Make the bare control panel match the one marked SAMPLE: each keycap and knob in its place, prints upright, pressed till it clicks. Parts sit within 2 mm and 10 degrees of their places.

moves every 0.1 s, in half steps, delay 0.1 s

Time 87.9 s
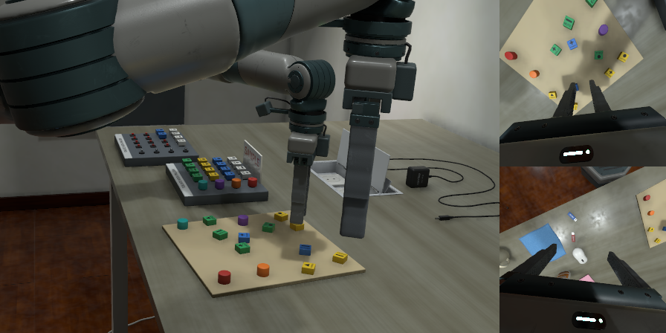C518 R533567416500600500522500598128e465520368 L531620530499600500518500598034e472552590

L515536469500490497500e514518458
L504528491500494497500
L498520499
hold
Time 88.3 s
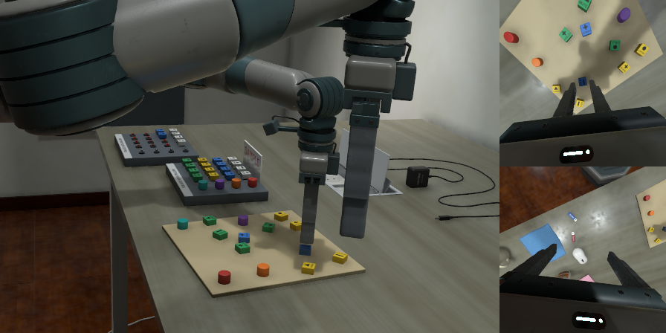C518 R533567416500600500522500598128e465519368 L534625526500600500514500599034e473554586

L499502502
hold
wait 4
L498498503
L498498506
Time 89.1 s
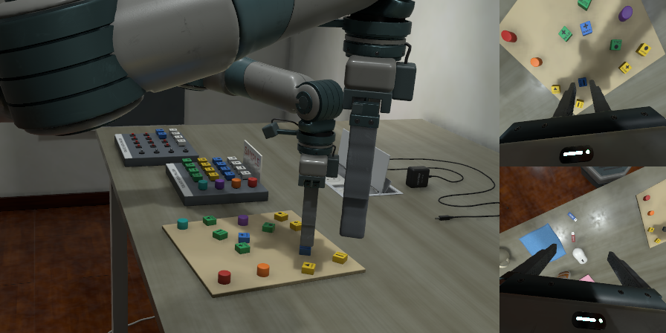C518 R533567416500600500522500598128e465519368 L534626526500600500514500599034e473554586

hold
hold
hold
L496510499
L494522501
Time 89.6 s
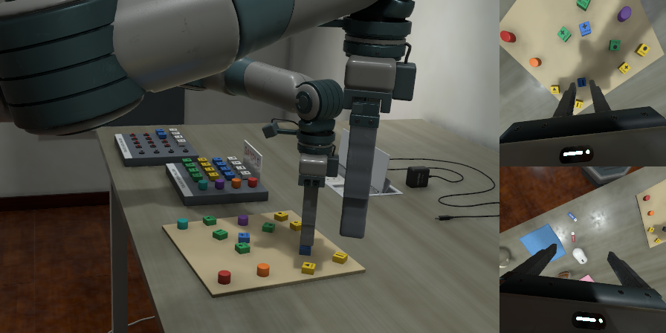C518 R533567416500600500522500598128e465519368 L534626526500600500514500599034e473555586

L494532501
L496532502
L497522500
L497512500
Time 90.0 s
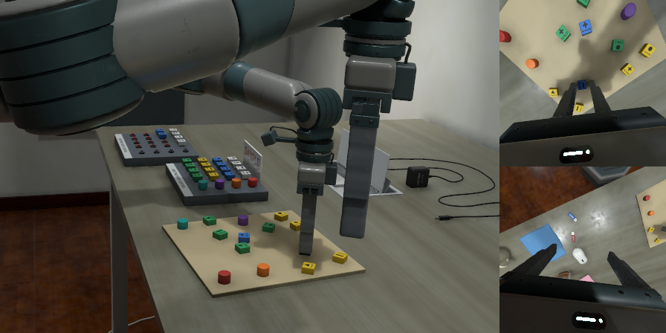C518 R533567416500600500522500598128e465519368 L533631526500600500514500599034e472558586

hold
L499500502500500500466
hold
hold
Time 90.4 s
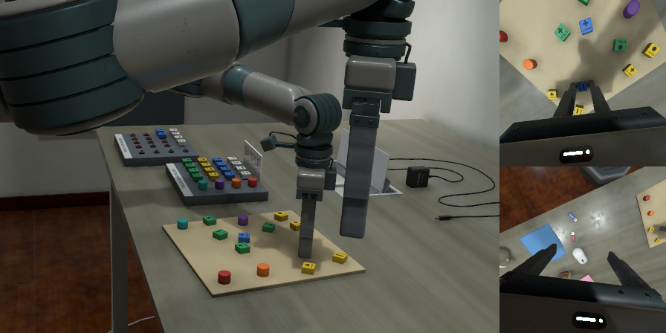C518 R533567416500600500522500598128e465519368 L533632526500600500514500599021e472558586

hold
L497496500
L496482502
L495466506
